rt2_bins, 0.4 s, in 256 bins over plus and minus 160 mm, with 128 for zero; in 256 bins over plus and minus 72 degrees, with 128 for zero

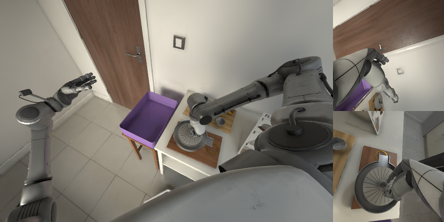R 405 -321 157, 43 11 -90, -87 -22 -44, 11, tips 15 31 134, 16 70 135, 7 46 80, -11 44 71. L 676 95 445, 0 -99 17, -96 5 29, 104, tips 9 10 133, 25 -112 135, 7 -113 135, -11 -113 131. Camera 124 -31 813, 56 -25 -79, -41 -91 0

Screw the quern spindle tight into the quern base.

0 128 127 128 128 128 176 227 128 128 128 128 128 128 128 128 128 128 128 128 128 128 128 128 128 128 0 128 128 128 128 128 128 128 128 128 128 128 128
